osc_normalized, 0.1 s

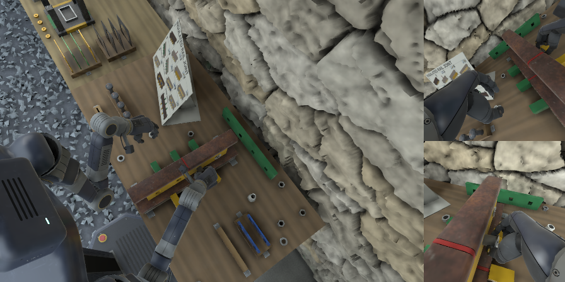R 513 52 92, 4 49 -87, 100 -7 1, 11, tips 16 28 124, 17 62 126, 6 45 62, -11 43 56, -22 42 51. L 381 253 223, 0 -1 -100, -100 0 0, 32, tips 15 -23 124, 23 -70 125, 7 -71 125, -10 -40 66, -21 -39 59. Base. Camera 273 -241 1286, 27 30 -91, 83 -56 7

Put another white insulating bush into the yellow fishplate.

[0.001, 0.012, -0.004, 0.021, 0.006, 0.002, 1.00, 0.000, 0.000, 0.000, 0.000, 0.000, 0.000, 0.000, 0.000, 0.000, 0.000, 0.000, 0.000, 0.000, 0.000, 0.000, 0.000, 0.000, 0.000, 0.000, 0.000, 0.000, 0.32, 0.000, 0.000, 0.000, 0.000, 0.000, 0.000, 0.000, 0.000, 0.000, 0.000, 0.000, 0.000, 0.000, 0.000, 0.000, 0.000, 0.000, 0.000]
